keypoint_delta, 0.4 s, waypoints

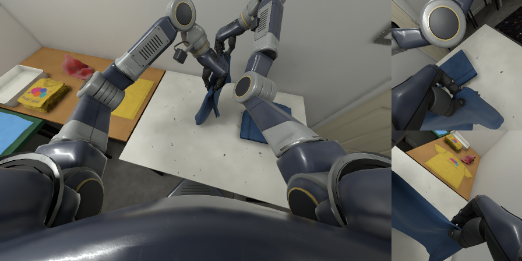R 117 371 557, 0 100 0, -97 0 26, 3, tips 16 32 125, 21 51 126, 2 50 126, -13 48 122, -28 49 110. L 66 371 366, 0 100 0, -97 0 26, 2, tips 16 -33 125, 21 -51 126, 8 -49 126, -13 -48 122, -28 -49 109. Base. Head 0 63. Camera 1474, 0 89 45, 100 0 0

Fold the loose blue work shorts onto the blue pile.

R501500500495499501504499499t503535485i497479490m503490495r500500500l500500500 L501500500504499499495499501t503465485i498520491m497511494r500501500l500499500 B473392501
